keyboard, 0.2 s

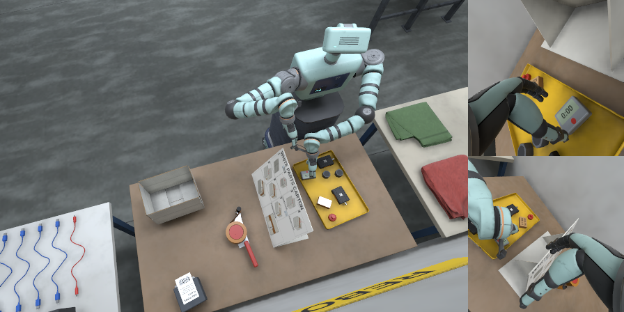R 235 1128 634, -7 98 16, 38 18 -91, 81, tips 13 -10 103, 18 89 104, 4 90 105. L 386 1389 575, 11 99 11, -15 -9 98, 66, tips 13 0 105, 17 -78 105, 3 -79 105. Base. Camera 1480, -2 90 43, 100 2 0

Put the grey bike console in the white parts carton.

L> d4 f33 s1 e1
